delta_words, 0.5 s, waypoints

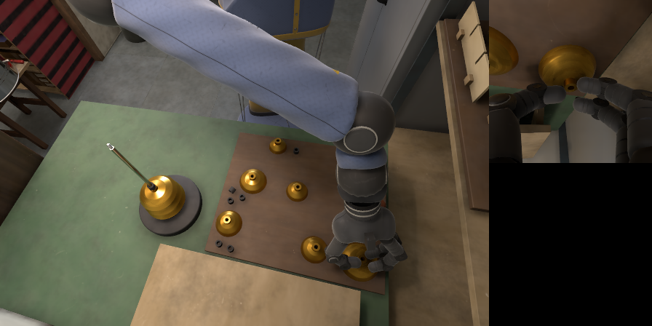R 195 644 79, 18 89 -42, 98 -16 9, 11, tips 0 -18 159, 15 18 160, -15 15 160. Base. Camera 1624, -9 88 47, 99 10 0

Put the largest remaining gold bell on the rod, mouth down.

R up 1 cw 1 close 6t500505498i500499499m500494499 B500500500
